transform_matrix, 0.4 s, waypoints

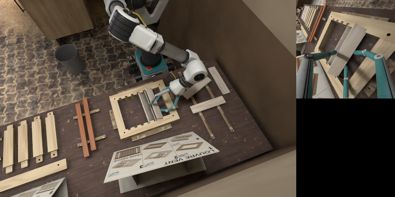R 621 -165 42, 0 -67 -74, 0 74 -67, 65, tips 0 -41 199, 33 20 199, -31 20 199. Base. Camera 1004 -291 930, -44 10 -89, 32 95 -5
matrix: -1.000 -0.004 -0.003 0.621 -0.001 0.740 -0.672 -0.165 0.005 -0.672 -0.740 0.042; gripper: 0.065; thumb: 0.000 -0.041 0.199; index: 0.033 0.020 0.199; middle: -0.031 0.020 0.199
base: 0.000 0.000 0.000

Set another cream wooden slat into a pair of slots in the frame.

matrix: -1.000 -0.005 -0.002 0.621 -0.002 0.749 -0.663 -0.144 0.005 -0.663 -0.749 0.075; gripper: 0.066; thumb: 0.000 -0.040 0.199; index: 0.034 0.020 0.199; middle: -0.033 0.021 0.199
